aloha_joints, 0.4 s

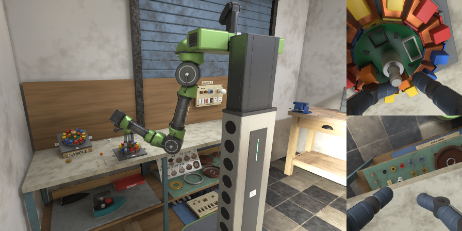R joints 43 -7 138 -35 -106 -137, 267 -478 99, 0 0 -100, 24 97 0, 66, tips 0 -21 146, 12 104 128, -12 21 147. L joints 48 7 111 56 -105 127, 430 428 65, 10 -26 -96, 85 -49 22, 61, tips 0 17 144, 12 -106 126, -12 -14 142. Torso joints 581. Base. Camera -701 752 519, 85 -48 -23, -49 -87 -1
[0.845, 0.119, 1.945, 0.986, -1.829, 2.213, 0.48, 0.000, 0.017, 0.144, 0.012, -0.106, 0.126, -0.012, -0.014, 0.142, 0.753, -0.116, 2.403, -0.617, -1.844, -2.384, 0.53, 0.000, -0.021, 0.146, 0.012, 0.104, 0.128, -0.012, 0.021, 0.147, 0.581, 0.000, 0.000, 0.000]

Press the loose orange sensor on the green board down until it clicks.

[0.846, 0.120, 1.945, 0.986, -1.829, 2.212, 0.53, 0.000, 0.020, 0.145, 0.012, -0.106, 0.125, -0.012, -0.022, 0.144, 0.753, -0.116, 2.403, -0.617, -1.844, -2.384, 0.52, 0.000, -0.021, 0.146, 0.012, 0.104, 0.128, -0.012, 0.021, 0.147, 0.581, 0.000, 0.000, 0.000]
